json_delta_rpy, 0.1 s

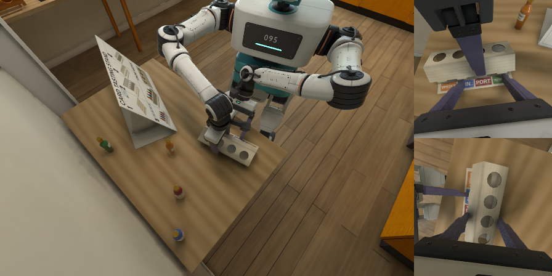R 476 -37 48, -15 1 -99, 98 -10 -15, 84. L 409 -31 19, 51 -5 -86, -10 -99 0, 110. Base. Camera 831 79 718, -45 -23 -87, -43 90 -1

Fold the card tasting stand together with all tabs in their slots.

{"right": {"grip": 0.50}}
